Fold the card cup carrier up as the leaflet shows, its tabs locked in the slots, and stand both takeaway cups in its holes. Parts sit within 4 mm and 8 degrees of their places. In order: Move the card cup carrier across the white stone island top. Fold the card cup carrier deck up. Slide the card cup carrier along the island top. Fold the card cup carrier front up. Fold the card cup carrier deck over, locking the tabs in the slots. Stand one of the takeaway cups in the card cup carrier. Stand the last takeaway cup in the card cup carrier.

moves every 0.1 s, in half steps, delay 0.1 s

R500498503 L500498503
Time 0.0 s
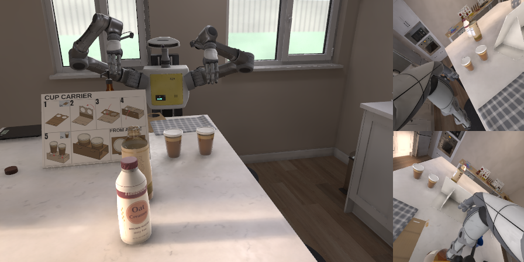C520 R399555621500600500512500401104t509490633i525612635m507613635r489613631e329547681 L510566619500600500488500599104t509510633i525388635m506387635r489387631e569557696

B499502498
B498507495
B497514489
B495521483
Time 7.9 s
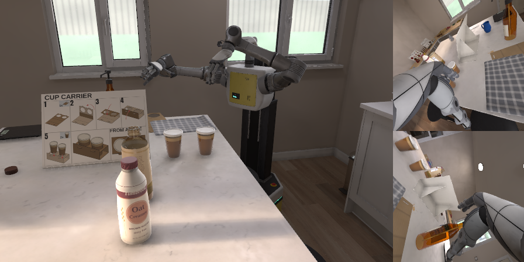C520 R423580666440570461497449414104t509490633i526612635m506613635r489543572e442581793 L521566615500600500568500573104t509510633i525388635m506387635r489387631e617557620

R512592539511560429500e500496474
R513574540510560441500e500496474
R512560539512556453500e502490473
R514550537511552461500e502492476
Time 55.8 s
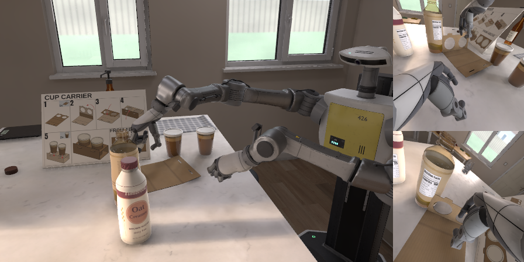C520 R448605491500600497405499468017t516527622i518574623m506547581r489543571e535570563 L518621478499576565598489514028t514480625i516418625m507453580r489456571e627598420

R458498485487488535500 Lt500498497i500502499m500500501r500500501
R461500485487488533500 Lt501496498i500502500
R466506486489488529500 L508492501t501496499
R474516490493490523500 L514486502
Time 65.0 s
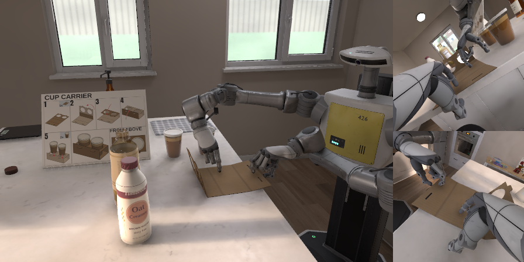C520 R513628512523596516522511403053t511503634i516598635m507547581r489543571e532583605 L551632492454588489586547520021t515475622i517423624m507453580r489456571e628604420

L478500492
L477496490e500492497
L480492490e499486498
L484484492
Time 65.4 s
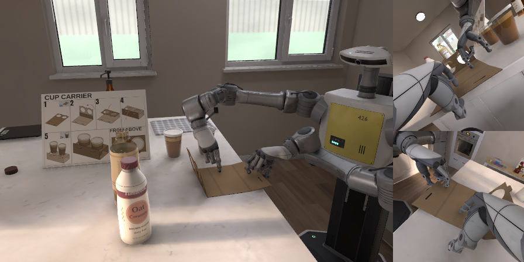C520 R513628512523596516522511403053t511503634i516598636m507547581r489543571e532583605 L546631491454588489586547520021t515475622i517423624m507453580r489456571e628603420

Ri499504499 L489474496
L489468496
L485464494
Ri499504499 L479460493
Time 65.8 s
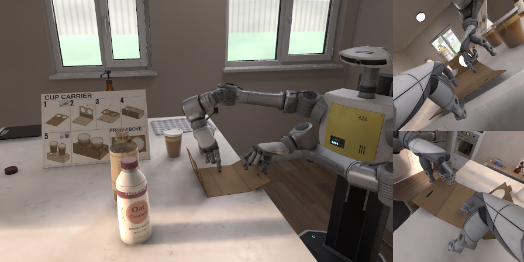C520 R513628512523596516522511403053t511503634i516598636m507547581r489543571e532583605 L543626490454588489586547520022t515477622i517423624m507453580r489456571e627599420

L474460492
L468464492t501497500e491474507
L464468490e491474507
L460476488t501496500e491480507
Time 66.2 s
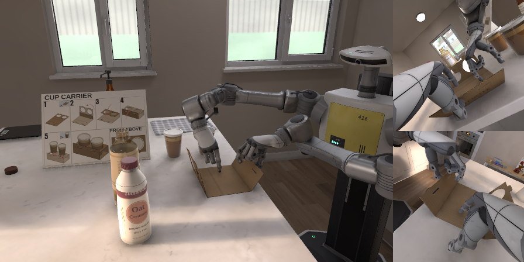C520 R513628512523596516522511403053t511503634i516598635m507547581r489543571e532583605 L537619488455588489586547520023t515477623i517423624m507453580r489456571e626594421

L457484487t501496499e487488510
L457490487t501496499
L460496488t501496499
L467502490t501496499
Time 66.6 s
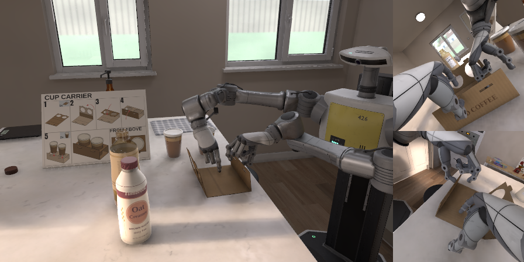C520 R513628512523596516522511403053t511503634i516599635m507547581r489543571e532583605 L528616486455588489586547520022t515476622i517423624m507453580r489456571e624591423

L473504491
L486504495
L503502500
Ri498504500 L524498504
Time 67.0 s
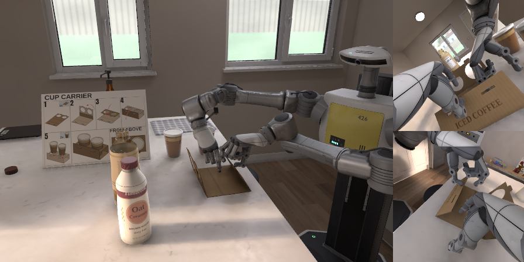C520 R513628512523596516522511403053t511503634i516598635m507547581r489543571e532583605 L523616485455588489586547520019t516474622i517423624m507453580r489456571e622592425

L539496508e511498489
Re499496488 L549498510t500500501e511498491
L553506512t500501501e511502489
L551516511
